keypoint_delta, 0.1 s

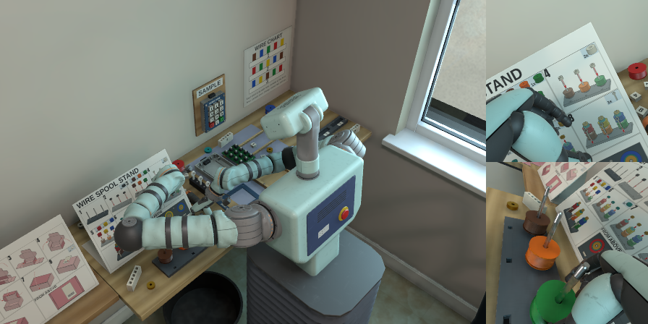R -151 1388 1196, 3 95 -31, -100 0 -9, 40, tips 12 3 104, 13 75 105, 5 36 61. L -270 1265 1253, 17 95 25, 82 0 -57, 24, tips 12 -14 105, 13 -65 106, 5 -36 62. Base. Camera 1441, 0 67 74, 100 0 0

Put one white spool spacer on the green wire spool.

R505474505485501498511501502t500510500i500490500m500500501 L500500500496500503504500498t500500500m500500500 B500500500
